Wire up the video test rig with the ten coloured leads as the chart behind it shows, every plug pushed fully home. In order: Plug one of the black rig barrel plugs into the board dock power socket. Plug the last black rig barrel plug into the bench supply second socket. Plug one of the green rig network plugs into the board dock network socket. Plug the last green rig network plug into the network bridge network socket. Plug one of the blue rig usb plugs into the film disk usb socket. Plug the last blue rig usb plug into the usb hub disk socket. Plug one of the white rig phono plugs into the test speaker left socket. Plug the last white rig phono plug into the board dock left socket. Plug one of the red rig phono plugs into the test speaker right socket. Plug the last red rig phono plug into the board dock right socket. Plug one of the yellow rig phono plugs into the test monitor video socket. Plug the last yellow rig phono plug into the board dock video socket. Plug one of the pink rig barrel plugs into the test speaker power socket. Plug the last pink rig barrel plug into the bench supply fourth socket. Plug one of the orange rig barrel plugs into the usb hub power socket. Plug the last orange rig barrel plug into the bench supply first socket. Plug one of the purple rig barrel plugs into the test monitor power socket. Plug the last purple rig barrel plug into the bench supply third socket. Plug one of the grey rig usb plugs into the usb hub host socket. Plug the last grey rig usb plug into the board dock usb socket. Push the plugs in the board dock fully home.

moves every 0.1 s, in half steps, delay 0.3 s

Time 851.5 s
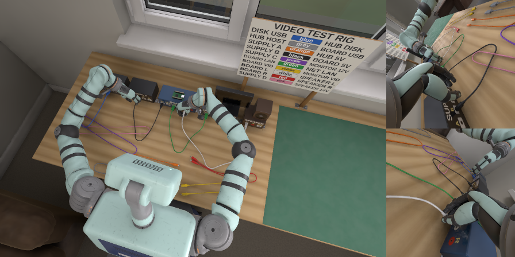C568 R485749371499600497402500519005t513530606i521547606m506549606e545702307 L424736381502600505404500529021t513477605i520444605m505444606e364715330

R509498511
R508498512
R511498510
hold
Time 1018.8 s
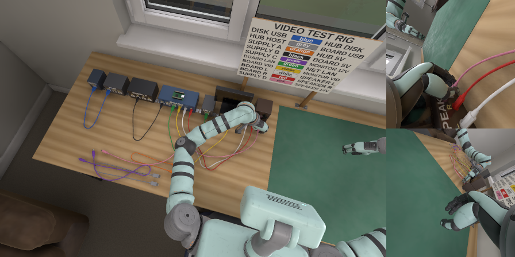C568 R667732315501600506403500525020t513523604i520556605m506556606e671687239 L576750349507598520406500533005t514468604i520452605m506450606e488722318

Lt500496499i500503499m499503499
Lt500501500i500499500m500499500
Lt500501500i499498500m500499500
Lt500502500i499498500m500498500
Lt500502500i499498500m500498500
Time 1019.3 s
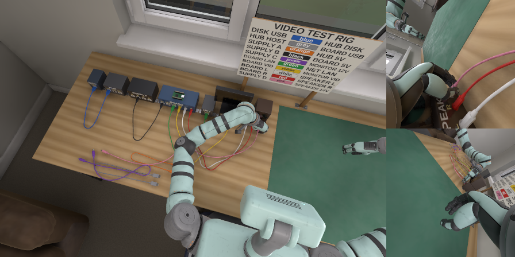C568 R667732315501600506403500525020t513523604i520556605m506556606e671687239 L576750349507598520405500533006t514469604i521452606m506449606e488722318

Lt500505500i500494500m500495499
Lt500505500i500494499
Lt499505500m499498499
Li500499500
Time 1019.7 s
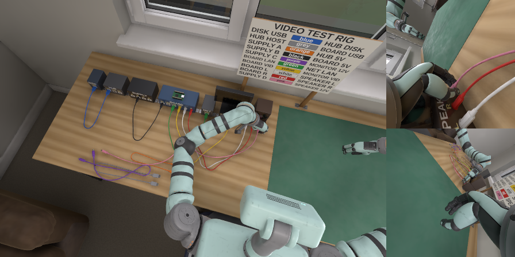C568 R667732315501600506403500525020t513523604i520556605m506556606e671687239 L576750349507598520405500532011t514471604i520449606m506447606e488722318

L498494497t499504501m499501500
L497478495
L496460491497498499500t499503501
L501448476489496502500
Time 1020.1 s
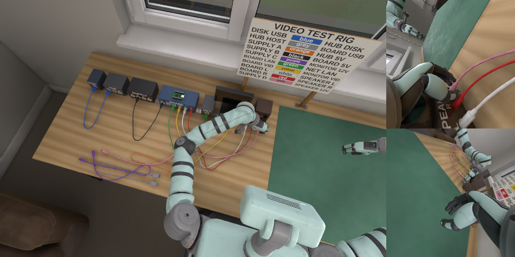C568 R667732315501600506403500525020t513523604i520556605m506556606e671687239 L576750349507598520405500532019t513475604i520443605m505443605e488722318

L506446462483494506500t500499500
L508454464481492508500t500499500
L505466471484494505500
L501480483489496502500
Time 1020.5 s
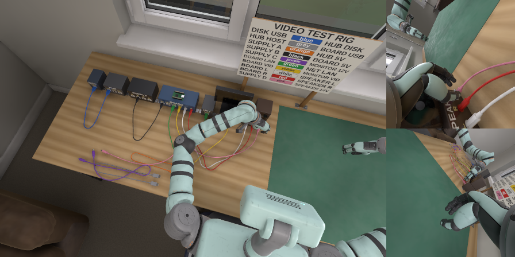C568 R667732315501600506403500525020t513523604i520556605m506556606e671687239 L576741345505599515405500530021t512478605i520444606m505444605e488716319

hold
hold
hold
hold
